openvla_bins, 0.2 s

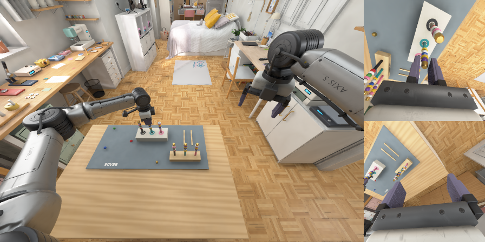R 256 -51 409, 0 66 75, 85 40 -35, 94. L -196 0 711, 0 66 75, -19 -74 65, 21. Base. Camera 703, 0 -66 -75

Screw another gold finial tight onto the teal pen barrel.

128 128 128 128 128 128 255 128 128 128 128 72 65 57 128 128 128
